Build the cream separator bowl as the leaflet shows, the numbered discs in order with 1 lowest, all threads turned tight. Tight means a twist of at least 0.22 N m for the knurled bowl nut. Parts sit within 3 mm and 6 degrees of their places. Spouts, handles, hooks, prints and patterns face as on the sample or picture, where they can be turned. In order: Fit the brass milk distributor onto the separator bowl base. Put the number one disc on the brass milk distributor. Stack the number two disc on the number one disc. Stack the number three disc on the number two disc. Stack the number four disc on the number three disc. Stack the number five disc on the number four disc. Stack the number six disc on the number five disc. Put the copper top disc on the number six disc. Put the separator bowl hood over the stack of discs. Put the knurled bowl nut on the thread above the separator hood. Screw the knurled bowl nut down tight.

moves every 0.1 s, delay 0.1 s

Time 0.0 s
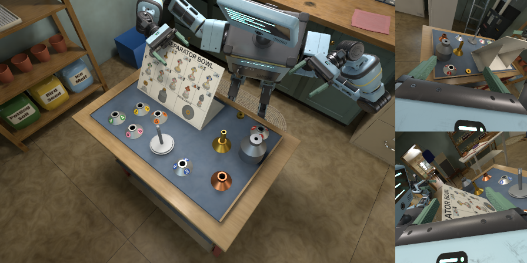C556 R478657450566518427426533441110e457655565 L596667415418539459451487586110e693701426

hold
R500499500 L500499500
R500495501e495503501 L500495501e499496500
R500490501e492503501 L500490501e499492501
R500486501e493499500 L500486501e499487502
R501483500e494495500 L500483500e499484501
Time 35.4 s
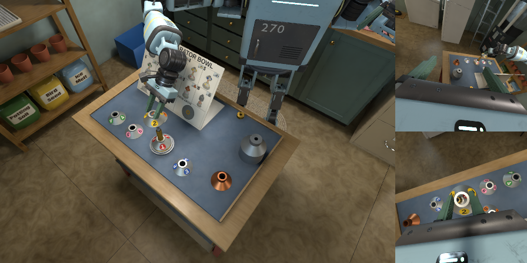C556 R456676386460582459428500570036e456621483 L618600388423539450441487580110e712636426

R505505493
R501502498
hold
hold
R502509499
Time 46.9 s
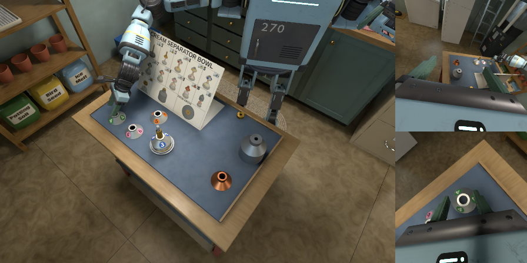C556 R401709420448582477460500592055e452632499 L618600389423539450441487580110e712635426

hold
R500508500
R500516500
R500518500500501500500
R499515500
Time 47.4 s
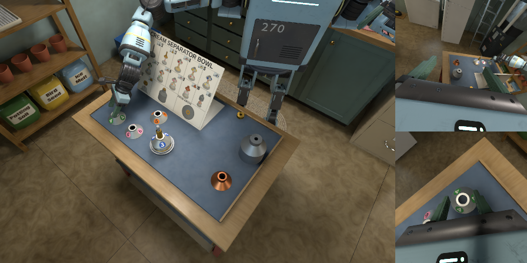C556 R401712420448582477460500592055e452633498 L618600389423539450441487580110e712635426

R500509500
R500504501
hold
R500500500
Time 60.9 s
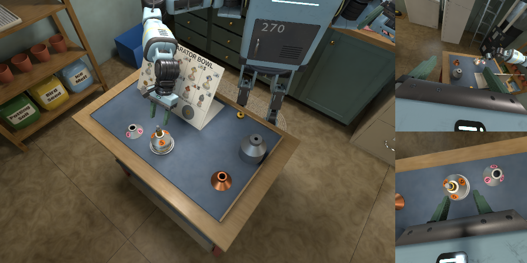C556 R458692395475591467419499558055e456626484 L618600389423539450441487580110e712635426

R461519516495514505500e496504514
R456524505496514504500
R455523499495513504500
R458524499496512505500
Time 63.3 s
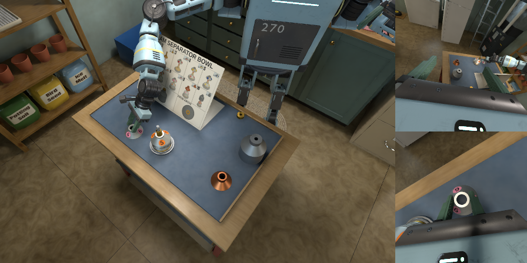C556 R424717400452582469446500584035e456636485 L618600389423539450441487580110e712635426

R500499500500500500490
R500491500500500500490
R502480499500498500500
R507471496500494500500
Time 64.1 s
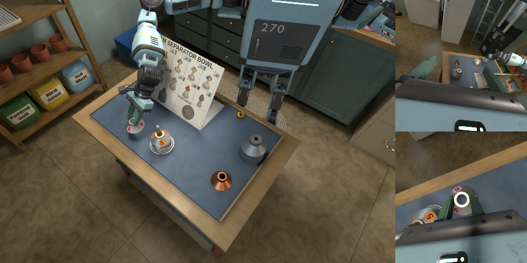C556 R430700397458582460431500572035e453630491 L618600389423539450441487580110e712635426

R521466488500481500500
R521466488500481500500e499488505
R521466488500481500500
R521468488500482500500
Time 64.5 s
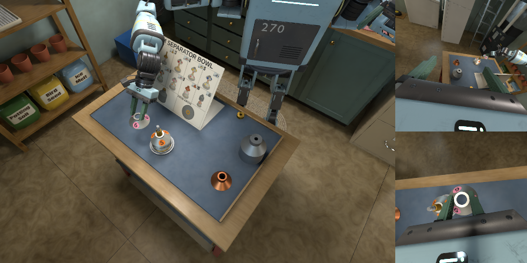C556 R440684392471582450413500550035e453626494 L618600389423539450441487580110e712635426

R522472489500482500500
R522479488500481500500
R522490488500481500500
R522501488500482499500
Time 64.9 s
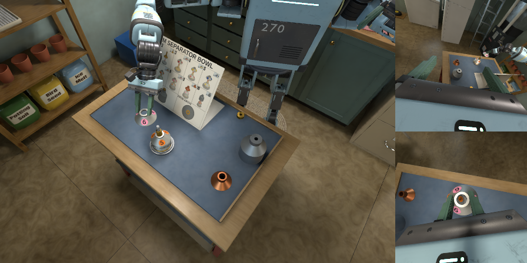C556 R449674387486582444403500524035e453623494 L618600389423539450441487580110e712635426

R521509489500484499500
R516512492500488500500
R512510495500492500500
R506506498500496500500
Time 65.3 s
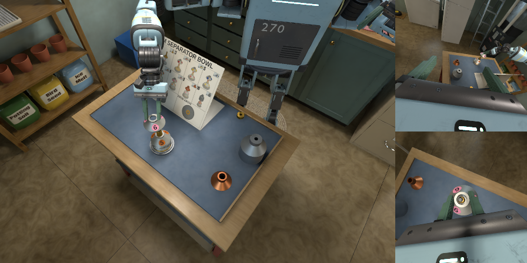C556 R458678382500582443400500501035e454624490 L618600388423539450441487580110e712635426

hold
hold
R502509500
R504519499
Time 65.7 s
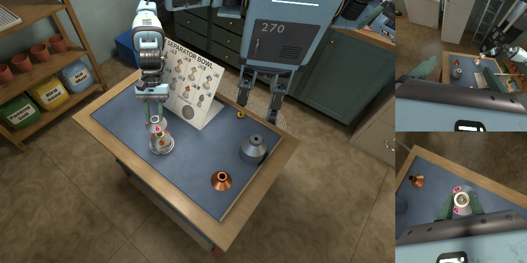C556 R458678382500582443400500500035e454624490 L618600389423539450441487580110e712635426

R503528499e501505495
R501530499e502505494
R500527500
R500519500
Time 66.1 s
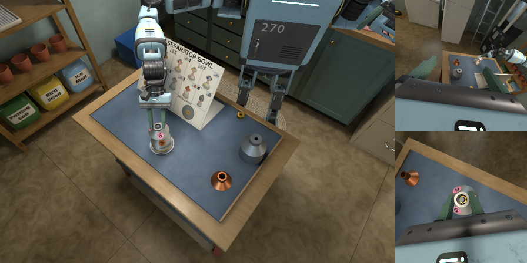C556 R459691381500582443400500500035e455627487 L618600389423539450441487580110e712635426

R500519501
R500518500
R500516500
R500511500
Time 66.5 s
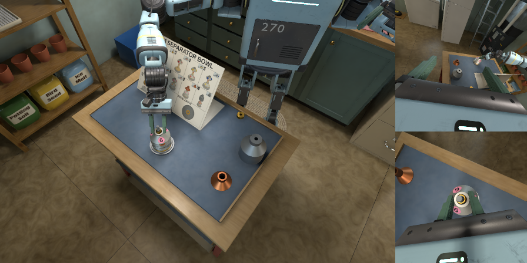C556 R459699381500582443400500500035e455630486 L618600389423539450441487580110e712635426

R500506501
hold
hold
hold
R500502500500500500520
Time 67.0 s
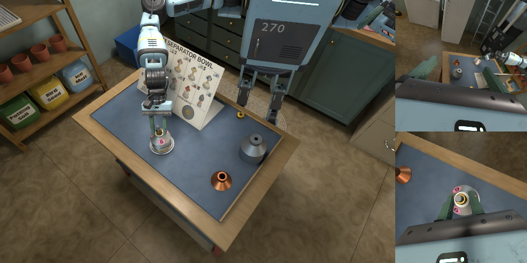C556 R459700381500582443400500500035e455631486 L618600389423539450441487580110e712635426

hold
R500500500
hold
R500494500
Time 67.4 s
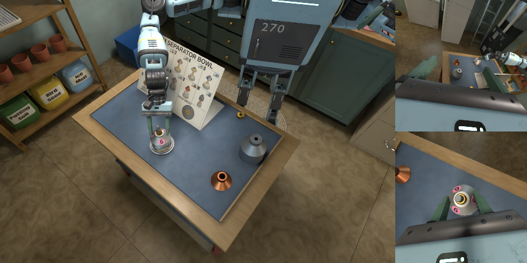C556 R459701381500582443400500500055e455631486 L618600388423539450441487580110e712635426

R500487500
R501476499
R502466499
R509468494
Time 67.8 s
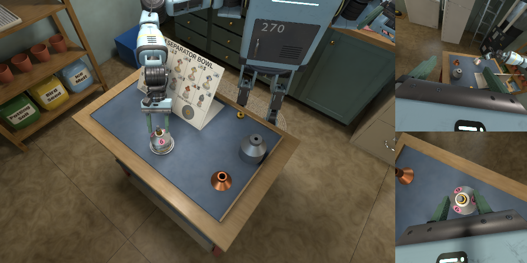C556 R460695381500582442400500500055e455629487 L618600389423539450441487580110e712635426

R521482486
R532497478e509494475
R538508474500499500500
R539513474
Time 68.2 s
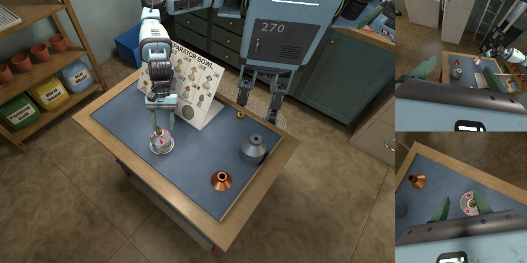C556 R468687376500582443400500500055e457626482 L618600389423539450441487580110e712635426

R539513474500499500500
R540514474
R541515474
R540515474e526505467
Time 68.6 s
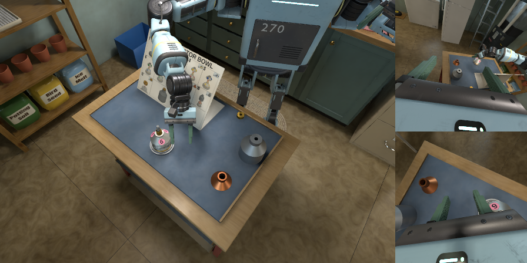C556 R485693364501582443400500499055e464628467 L618600389423539450441487580110e712635426

R540514474500499500500
R540514473
R540516474
R539514475
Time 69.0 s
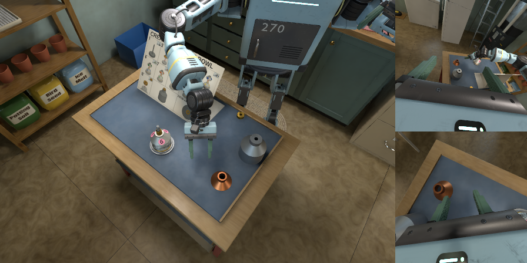C556 R503699352502582443400500498055e477631453 L618600389423539450441487580110e712635426

R536512476499499500500
R529510481
R520507487
R511503492
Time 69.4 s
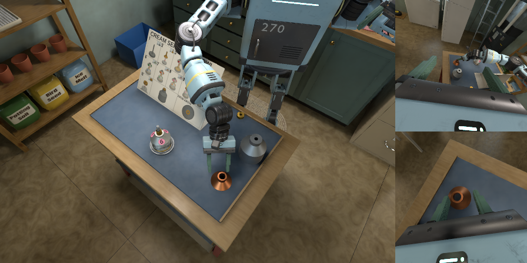C556 R519705342502582443400501497055e491637442 L618600388423539450441487580110e712635426

R505501497
hold
hold
hold
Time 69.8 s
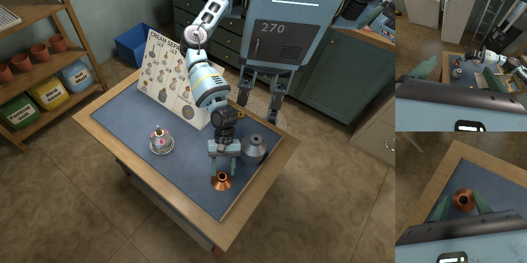C556 R522706340502582443400501497055e495638441 L618600389423539450441487580110e712635426

R499508500
R499515499
R500519500
R500517500
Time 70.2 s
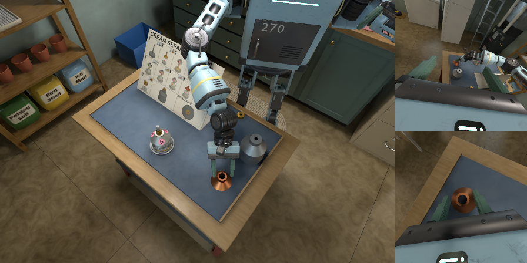C556 R521710340502582443400501497055e496640440 L618600389423539450441487580110e712635426

R500517500
R500513500
R500508500
R500503500
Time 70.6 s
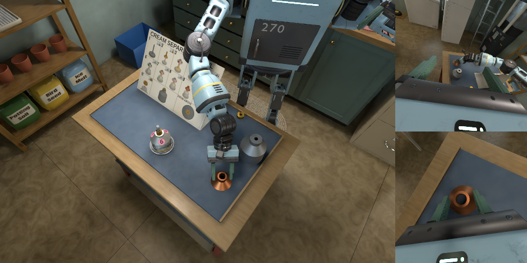C556 R521717340502582443400501497055e498644440 L618600389423539450441487580110e712635426

hold
R500500500500500500460
R500500500500500500460
R500500500500500500460
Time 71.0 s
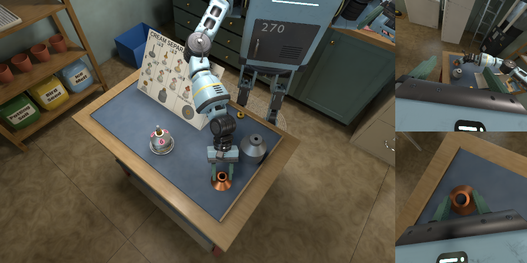C556 R521717340502582443400501497043e498645440 L618600389423539450441487580110e712635426

R500500500500500500464
R500499500
R499492500e498491499
R497482501
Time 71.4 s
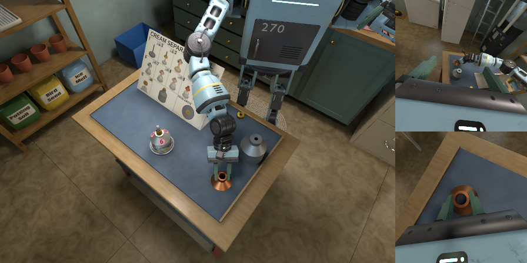C556 R522717340502582443400501497035e498645440 L618600389423539450441487580110e712635426

R490473506500502500500
R482470513501503500500
R473468518500504500500
R467469522500505500500
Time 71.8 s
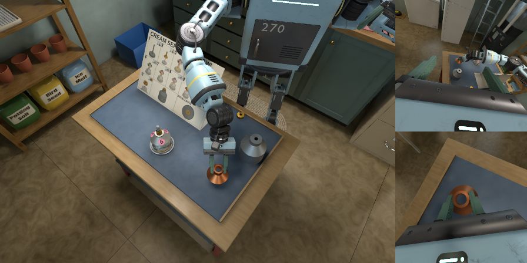C556 R516705344500582443400500500035e491637442 L618600389423539450441487580110e712635426

R465470523500505500500
R465470523501505500500
R465470523501506500500
R465469522500506500500
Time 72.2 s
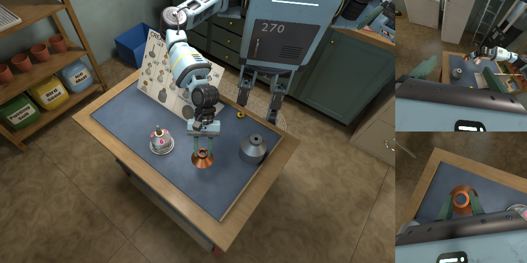C556 R500691354495582443400500508035e476628453 L618600389423539450441487580110e712635426

R465469522500506500500
R465470523500506500500e479484528
R463474524500506500500e481486529
R461479525500506500500e482491530
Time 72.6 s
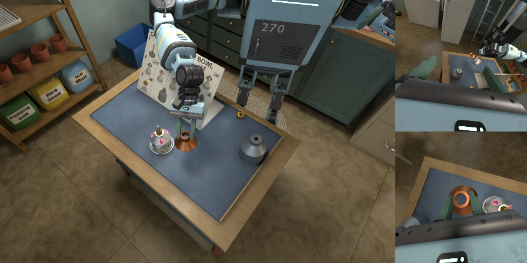C556 R485678364490582443402500517035e466621465 L618600389423539450441487580110e712635426

R459486526500506500500
R459496528501506500500
R462503525500506500500
R466509522500505500500
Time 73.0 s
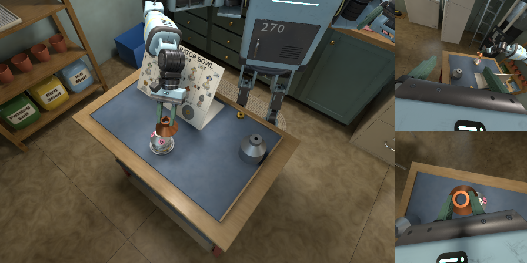C556 R467673376485582445404500527035e458620479 L618600389423539450441487580110e712635426

R475511516500503500500
R484508510500502500500
R493505505
hold
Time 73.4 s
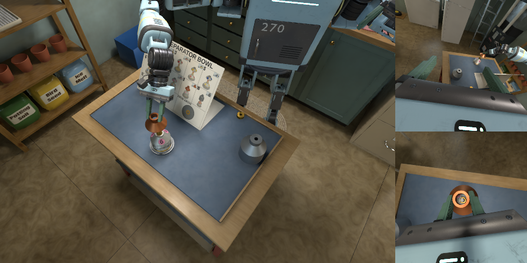C556 R458677383483582445405501531035e455622488 L618600389423539450441487580110e712635426

R500500500
hold
R500501500
R503508498
R505517497
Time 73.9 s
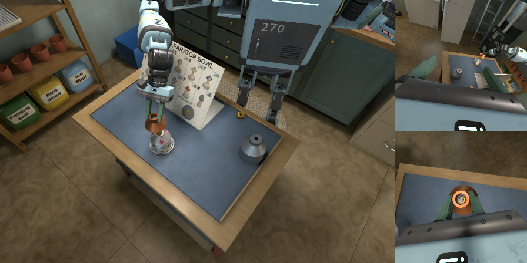C556 R458678383483582445405500531035e455622488 L618600389423539450441487580110e712635426

R504526497
R502531499e502506493
R501527500
R500519500
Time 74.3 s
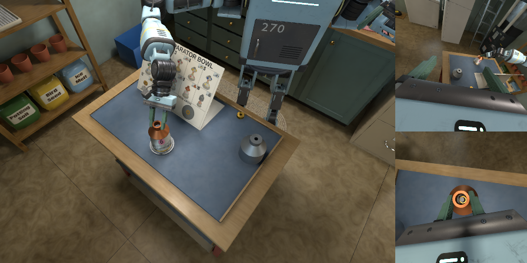C556 R459690382483582446405500531035e455625485 L618600388423539450441487580110e712635426

R500514500
R500512500
R500511500
R500509500
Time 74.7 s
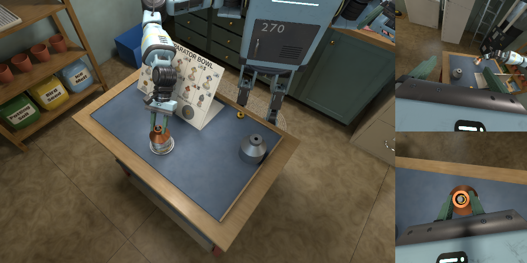C556 R459696381483582445405500531035e456627484 L618600389423539450441487580110e712635426

R500506501
hold
hold
hold
R500500500500500500519
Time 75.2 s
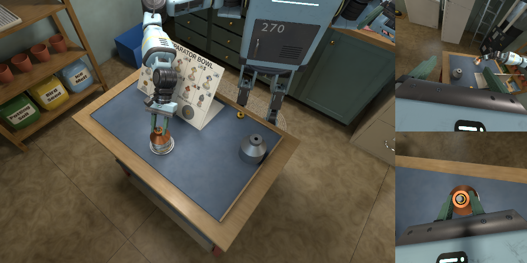C556 R459698382483582445405500531035e456628483 L618600389423539450441487580110e712635426

hold
hold
hold
R501495503
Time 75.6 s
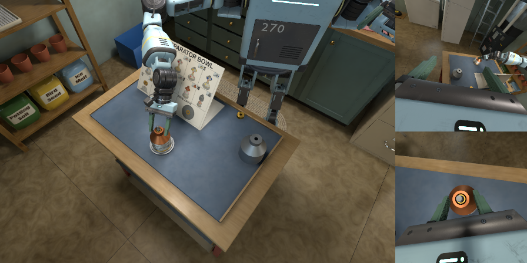C556 R459698382483582445405501531054e456628483 L618600389423539450441487580110e712635426

R503488508
R509480511500499500511
R519476513500497500500
R533480508500493500500
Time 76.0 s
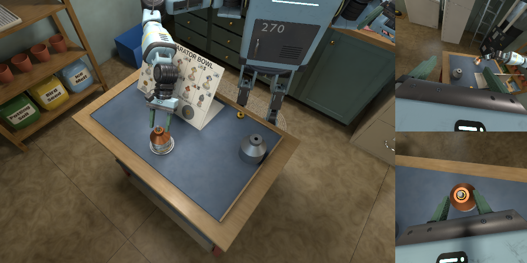C556 R461694384483582445405500530057e455627487 L618600389423539450441487580110e712635426

R546490499501488500500e503494492
R554497491501486500500e507494481
R556500488500485500500e508496478
R556500489500485500500e510498476
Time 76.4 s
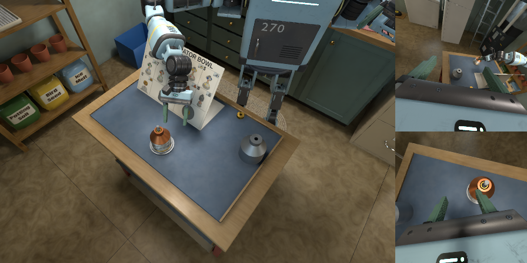C556 R479688385491582443401500515065e456624485 L618600389423539450441487580110e712635426

R556499490500485500500e511499475
R556498490500485499500e513498474
R556501490500485499500e515499472
R556499489500485500500e518498472
